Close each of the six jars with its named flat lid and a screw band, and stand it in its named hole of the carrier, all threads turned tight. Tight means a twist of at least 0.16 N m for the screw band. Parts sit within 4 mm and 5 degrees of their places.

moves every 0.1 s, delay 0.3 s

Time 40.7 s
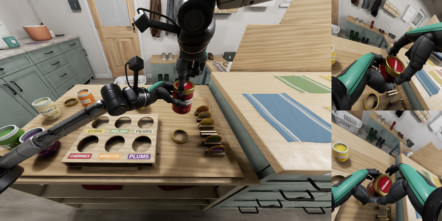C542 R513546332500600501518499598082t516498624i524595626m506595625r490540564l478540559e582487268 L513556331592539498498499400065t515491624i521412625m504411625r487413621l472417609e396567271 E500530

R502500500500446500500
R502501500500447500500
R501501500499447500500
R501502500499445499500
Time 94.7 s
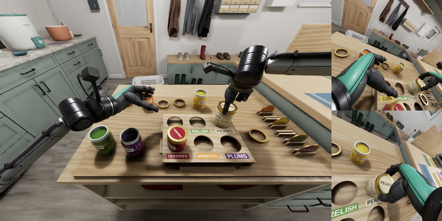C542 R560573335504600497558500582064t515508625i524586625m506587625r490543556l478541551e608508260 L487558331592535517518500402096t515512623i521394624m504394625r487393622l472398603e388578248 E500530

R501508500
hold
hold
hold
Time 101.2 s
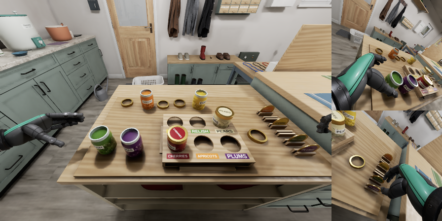C542 R632575303500600500501500600022t515528625i524565626m506565625r490540566l478539559e620556202 L418572310594534506506500400096t515512623i521394624m504393625r487393622l472398603e371539202 E500530

R497517521e505491511 L524525502e500511507
R499517516e503492506 L525525502
R500519507e501497502 L524525501
R500518503 L521521501
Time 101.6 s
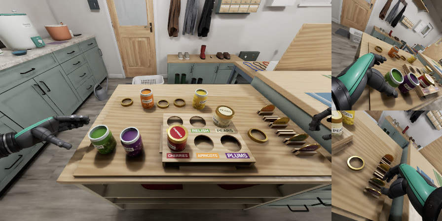C542 R631578308500600500501500600022t515528625i524565626m506565625r490540566l478539559e621554205 L423577310594534506506500400096t515512623i521394624m504393625r487393622l472398603e372542202 E500530

R500516500 L516517501
R500514500 L512513500
R500509500 L508507500
R500504500 L503503500
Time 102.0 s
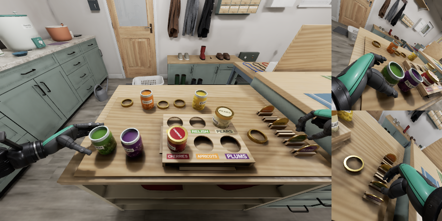C542 R631587313500600500501500600022t515528625i524565626m506565625r490540566l478539559e622552207 L433588311594534505506500400096t515512623i521394624m504393625r487393622l472398603e371545208 E500530

hold
L500500500
Rt500502500i500498500m500499500 Lt500497501m500501500l500498499
Rt500506500i500493500m500495500 Lt500490502i500504501m500505500r500505500l500501501
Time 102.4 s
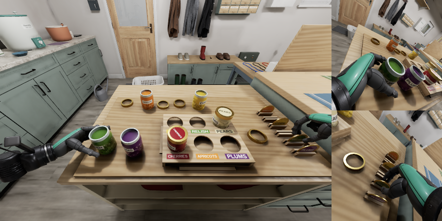C542 R631591313500600500501500600022t515528625i524565626m506565625r490540566l478539559e622552206 L437591311594534506506500400096t515512623i521394624m504393625r487393622l472398603e370546210 E500530

hold
Rt500506500i500493500m500495500 Lt500492501i500506501m500505500r500505500
Rt500506500i500493500m500495500 Lt500496500i500506500m500505500r500505500l500503501
Rt500505500i500493500m500495500 Lt500497500m500505500r500505500l500504502
Rt500506500i500494499m500495500 Lt500497500i500504500m500505500r500505500l500502501
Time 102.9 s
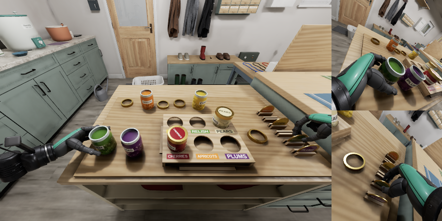C542 R631591313500600500501500600013t515533625i524560626m506562625r490540566l478539559e622553206 L437592311594534506506500400092t515505625i521398625m504397625r487397622l472398603e370547210 E500530

Rt500501500i500497499m500494500 Lt500496500i500505500m500505500r500505500l500499500
Rm500495500 Li500505500m500505500r500505500l500501500
Rt500508497i499494498m500499498 Lt500496500i500505500m500505500r500505500l500502501
Rt501513496i498493498m500499498r500500498l501500498 Lt500496500i500505500m499505500r500505500
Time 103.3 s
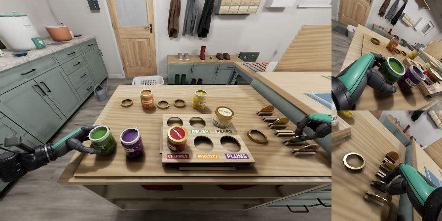C542 R631591313500600500501500600003t515537625i524554627m506556626r490540566l478539559e622553206 L437592311594534506506500400081t515500625i521404625m504403625r487403622l472402605e370547210 E500530

Rt501517494i498492497m499497497r500500497 Li500505500m499505500r500505500
Rt501515495i497491497l501501497 Lt500497500i499500500m500505500r500505500l500502501
R500500499m499495498r500500497 Lt500501500i500501500m501500500r500505500l500503501
Rt501513496r500500497l501500498 Lt501488500i500507500m500502500l501508503
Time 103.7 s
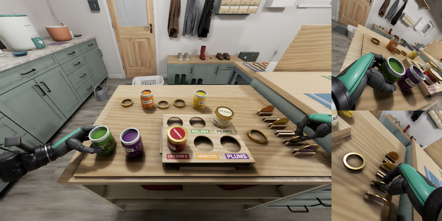C542 R631591313500600500501500600001t515538625i525553626m507554625r490540566l479539559e622553206 L437592311594534506506500400071t515496625i521410625m504409625r487409622l472402606e370547210 E500530

Rl500500498 Lt501475498i500514500m500505499l501510502
Rr500500497l500500498 Lt502466495i499517499m500509499r500504500
R500495500 L500495500
R500489500r500500497l500501498 L500488500t502467495i499518499m500510499l500502500
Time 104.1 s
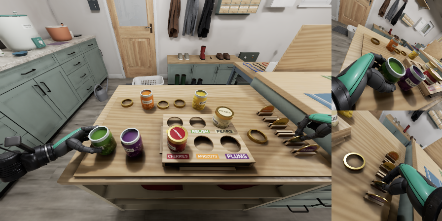C542 R631591313500600500501500600000t515539625i524553626m506554625r490540562l479540556e622553206 L437592311594534506506500400069t515495625i521412625m504411625r487414622l472407608e370547210 E500530

R500478500 L500476500r501505500
R500468499e502497505 L500465500
R496460500499501501500t502514495r499501498l500501498e503495509 L501455500
R488457502498504502500e504491514 L503449500
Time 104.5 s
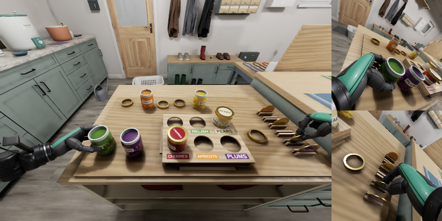C542 R631589313500600500501500600000t515539625i524553626m506554625r491540559l479540554e622552206 L437590311594534506506500400065t514492625i520412625m504412625r487413622l473415609e370546209 E500530

R475458506495509505500 L510448503
R460465509491515509500r500502499 L520451506
R450470511489519511500 L533459510501501500500
R446473513488521512500 L543467513
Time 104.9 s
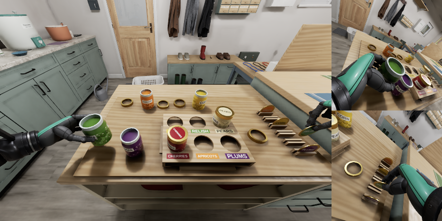C542 R629574313498600499503501600000t515539625i524553626m506554625r490541557l478541551e623550209 L437573311594534506506500400065t514493625i520412625m504412625r487413622l473416609e371541205 E500530

R447474512488521512500 L549475515500501500500
R449475511489520512500 L550481515500501499500
R451476510490519512500 L550486514500501499500
R453477509490519511500 L548490513500501499500
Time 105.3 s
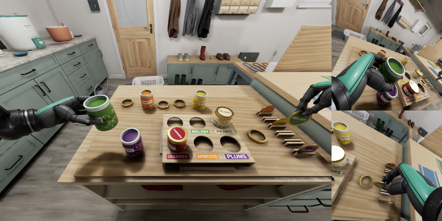C542 R609561317483598487527517595000t515539625i524552626m506554625r490543556l478542551e625538221 L450557315594535505505500400065t514493625i520413625m504412625r487413622l473416609e369536212 E500530

R454478508489518511500 L548493513
R451476509489519512500e486469530 L550499515500501500500
R448475510489520512500e482466530 L553504516
R446473510489521512500 L554509517500500500500e524517558
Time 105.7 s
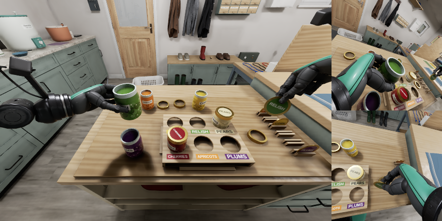C542 R588551321463591480547537580000t515539625i524552626m506554625r490543556l478542551e624525235 L470551320594535502502500400065t514493625i520413625m504412625r487413622l473416609e369535232 E500530

R445474509488521513500 L553512517501500499500e529520554
R445474509488522513500 L548514515
R446476508488522513500 L541513512500500500500
R446482507489521513500 L529509509
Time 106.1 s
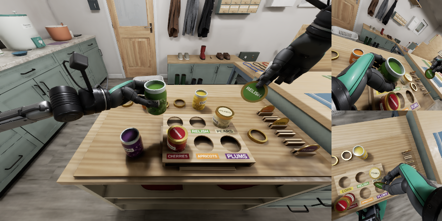C542 R566540325443580480559557557000t515539625i524552626m506554625r490543556l478542551e617511247 L492552325594535500500500400065t514493625i520413625m504412625r487414622l473416609e376540255 E500530

R447491505489520512500e480487518 L519506506500500501500
R452501503490519511500 L509503503
R460508501491516510500
R472511500493512508500
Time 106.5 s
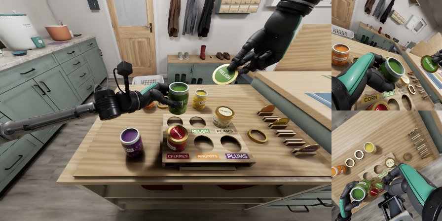C542 R543530329425565488561575527000t515539625i524552626m506554625r490543556l478542551e607503258 L510557330594534499499500400065t514493625i520413625m504412625r487414622l473416609e388549270 E500530

R482509499496508505500
R491506499
R497502499500501501500
hold
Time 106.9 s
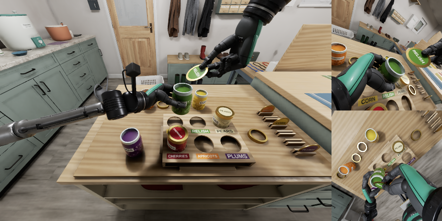C542 R526532331416554498554584503000t515539625i524552626m506555625r490543556l478542551e602501263 L512558331594534499499500400065t514493625i520413625m504412625r487414622l473416609e390550272 E500530

hold
hold
hold
Le502510498
Le504522496
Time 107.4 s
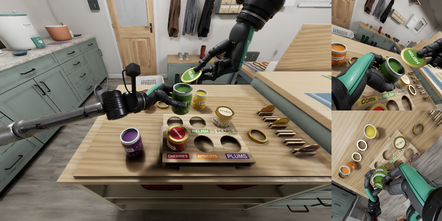C542 R523533331415552501552585500000t515539625i524552626m506555625r490543556l478542551e602502264 L512558331594534499499500400065t514493625i520413625m504412625r487414622l473416609e390550272 E500530

Le507530495
Le509532494
L501499499e511532493
Le514533492
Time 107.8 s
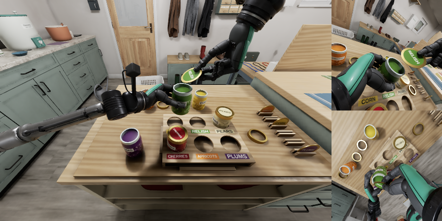C542 R523534331415552501552585500000t515539625i524552626m506555625r490543556l478542551e602502264 L512558331594535499499500400065t514493625i520413625m504412625r487414622l473416609e390554271 E500530

Le516535492
Le519536491
Le523536490
Le525533489
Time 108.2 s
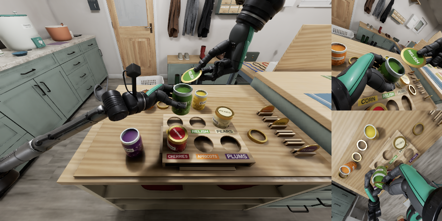C542 R523534331415552501552585500000t515539625i524552626m506555625r490543556l478542551e602502264 L512558331594535499499500400065t514493625i520413625m504412625r487414622l473416609e395567269 E500530

Rt504514495m500495497 L500499499
Le507508497
hold
hold
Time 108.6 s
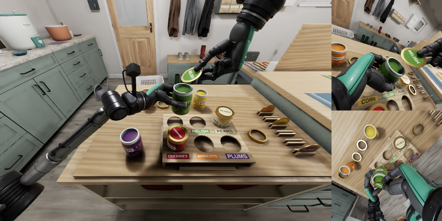C542 R523533331415552501552585500000t515539625i524552626m506555625r490543556l478542551e602502263 L512558331594534500499500400065t514493625i520413625m504412625r487414622l473416609e404581264 E500530

hold
R496503500498501500500
R491508501497502499500 L500499499
R487512502496503499500
R487514502495504499500 Li501518499m501510499r500504500
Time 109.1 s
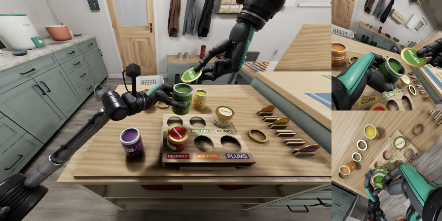C542 R523534331415552501552585500000t515539625i524553626m506555625r490543556l478542551e602502263 L512558331594534500500500400065t514493625i520413625m504412625r487414622l473416609e405583263 E500530

R491513501496503499500e492497506
R495510500
R498505499
hold
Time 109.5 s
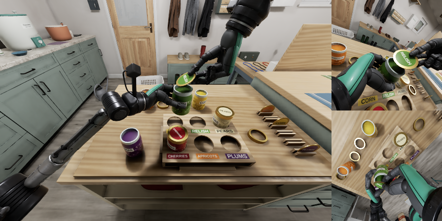C542 R519538331415553501553585493000t515539625i524553626m506555625r490543556l478542551e599502267 L512558331594534500500500400065t514493625i520413625m504412625r487413622l473416609e406583263 E500530

hold
hold
R500500499t501507498i499496498m500497499
Rt499500500i500499500m500499500
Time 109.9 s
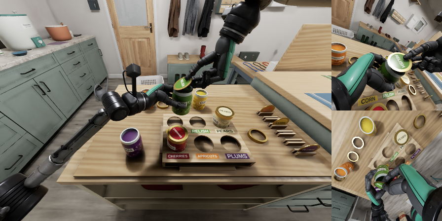C542 R517541332415553501553584491000t515539625i524553626m506555625r490543556l478542551e598501267 L512558331594534500500500400065t514493625i521413625m504412625r487413622l473416609e405583263 E500530

R501501500t500499500i500501500m500501500
Rt500499500i500502500m500502500
Rt501498500i499502500m500503500
R501500499t501498499i501508501m500503499
R504502499t501495499i501513499m500506500r500500503l500499503
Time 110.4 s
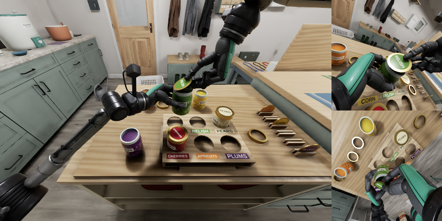C542 R518541332416553501553584491003t515537625i524553627m506555625r490543556l478542551e598501267 L512558331594534500500500400065t514493625i521413625m504412625r487413622l473416609e405583264 E500530

R506503499i501512499m500504500r500499504
R507503499t500498500i500506499m500502501r500498507l501498506
R507503499i500501499
R508504499i500498500m500499500r500500504l500500503
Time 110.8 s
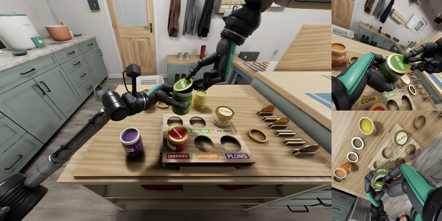C542 R519542332415553501553584491011t515533624i524559627m506560625r490542557l478541552e599502267 L512558331594534500500500400065t514493625i521413625m504412625r487413622l473416609e406583264 E500530

R510503500r500500502l500500502
R512500500r500500502l500500502 Lt504467495i499518499
R512498499
R508498499r500500502
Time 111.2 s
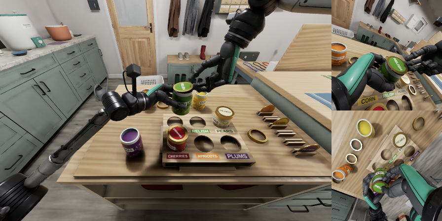C542 R522544331415553501553584491014t515532624i524561625m506561626r490541563l478540557e601503266 L512558331594534500500500400065t514493625i521413625m504412625r487413622l473416609e405583263 E500530

Rr500499501
hold
hold
R504496500501497499500t500495500i500506500m500506500 L494498501500499500500
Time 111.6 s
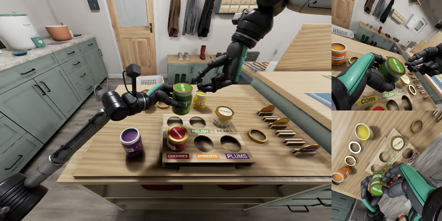C542 R526543331415553501553584491014t515532624i524561626m506561625r490541565l478540559e603504264 L512558331594534500500500400065t515493625i520412625m504412625r487413622l473416609e405583264 E500530

R509492500503493497500t500489500i500511500m500511500 L487498503500497500500
R511490503507488495500t500484500i500516500m500516500 L477498506500495500500
R509492507510483494500t500482500i500517500m500517500 L468498508500493500500
R499499516512478492500t500482500i500518500m500518500e486494511 L459498511500491500500
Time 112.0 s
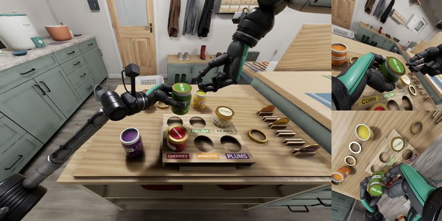C542 R527543332416554499554584494018t515530625i524563626m506564625r490540566l479540559e603504264 L510558332594534501501500400065t515493625i520412625m504412625r487413622l473416609e405583263 E500530

R487508524514474490500t500482500i500518500m500518500e477494519 L452498512500489500500
R477516531515472490500t500483500i500516500m500516500e470497525 L449498514500488500500
R472520533516472490500m500511500 L448498514500488500500
R470522534516472490500 L449498514499488501500
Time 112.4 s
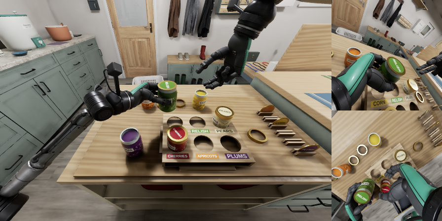C542 R529542336424563486560577521061t515509625i524585626m506585625r490540566l479540559e600503266 L496558336593535511512500401065t515493625i520412625m504412625r487413622l473416609e398582258 E500530

R469521533517472490500 L449497514500488501500
R469521533517472490500 L450497514500488500500
R469522533517472490500 L451498513500488500500e485488483
R469522533516472490500 L456498511500489500500e487489486
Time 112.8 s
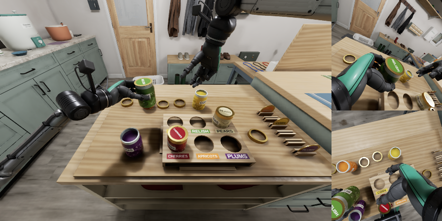C542 R519550349442577473553560560088t515495625i524598626m506598626r490540566l479540559e587503277 L475557343590536527529499404065t515493625i520412625m504412625r487414622l473416609e389578249 E500530

R469522532516472490500e464511515 L463498510500491501500e491491489
R470522532517472490500 L474498507500493501500e495495493
R471522530517472491500 L483497504500496500500
R475528525516473491500 L492499502500498500500
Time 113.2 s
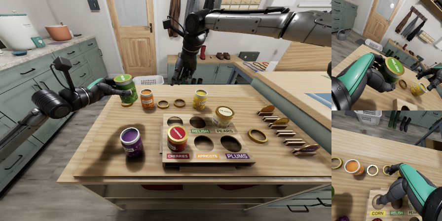C542 R507560363466590472529538588088t515495625i524598626m506599626r490540566l479540559e573507286 L456557349584536541544500410065t515493625i520412625m504412625r487414622l473416609e382573242 E500530

R480530520516473491500
R487531512515476492500
R492528506513480493500
R496522502509485495500e504506500
